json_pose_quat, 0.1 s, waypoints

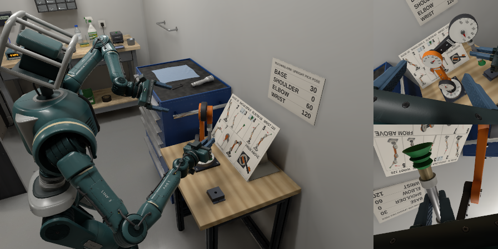R 592 -157 252, 89 46 4, -45 88 -13, 14. L 473 17 409, 89 -25 -39, -45 -68 -58, 103. Base. Camera 140 -966 904, 33 78 -52, 91 -42 -5
{"right": {"position": [0.592, -0.157, 0.252], "rotation": [0.711, -0.206, 0.660, 0.126], "gripper": 0.014}, "left": {"position": [0.473, 0.017, 0.409], "rotation": [0.110, -0.740, 0.383, -0.542], "gripper": 0.103}, "base": [0.000, 0.000, 0.000]}

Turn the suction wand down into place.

{"right": {"position": [0.600, -0.139, 0.247], "rotation": [0.742, -0.172, 0.629, 0.157], "gripper": 0.000}, "left": {"position": [0.473, 0.017, 0.410]}}
